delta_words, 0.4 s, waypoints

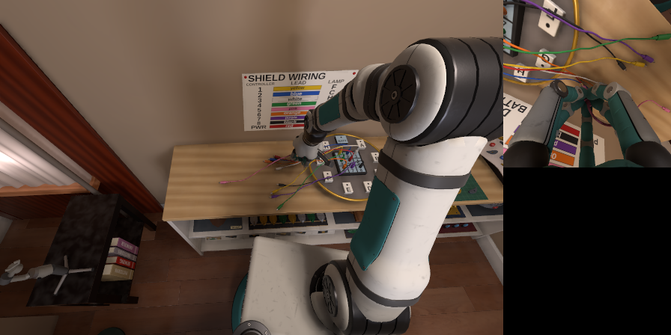R 199 709 492, 2 98 18, -96 -3 28, 7, tips 0 -12 143, 10 -4 143, 7 8 143, -7 9 143, -11 -4 143. Base. Camera 864, 0 85 53, 100 0 0

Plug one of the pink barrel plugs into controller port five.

R right 100 up 25 away 17 tipaway 6 cw 14 tipleft 12 close 7t500513491i478508483m486482484r514482484l521508484 B500500500
